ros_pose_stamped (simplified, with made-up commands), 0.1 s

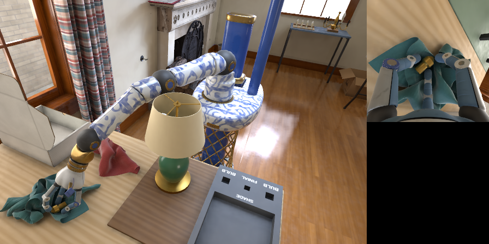R 784 -314 23, 55 -21 -81, 9 -95 30, 36, tips 0 -26 146, 22 13 147, -22 13 147. Base. Camera 1039 202 704, -76 -29 -58, -40 91 7
pose: {position: {x: 0.7842, y: -0.3141, z: 0.0233}, orientation: {x: 0.948, y: 0.087, z: 0.275, w: 0.135}}
gripper: {position: 0.0357}
thumb: {thumb_x: 0.0000, thumb_y: -0.0257, thumb_z: 0.1463}
index: {index_x: 0.0225, index_y: 0.0130, index_z: 0.1471}
middle: {middle_x: -0.0223, middle_y: 0.0133, middle_z: 0.1466}
base: {forward: 0.0000, left: 0.0000, turn_left: 0.000}

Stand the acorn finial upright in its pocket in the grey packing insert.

pose: {position: {x: 0.7844, y: -0.3141, z: 0.0229}, orientation: {x: 0.948, y: 0.086, z: 0.276, w: 0.135}}
gripper: {position: 0.0362}
thumb: {thumb_x: 0.0000, thumb_y: -0.0261, thumb_z: 0.1463}
index: {index_x: 0.0225, index_y: 0.0129, index_z: 0.1471}
middle: {middle_x: -0.0234, middle_y: 0.0126, middle_z: 0.1468}
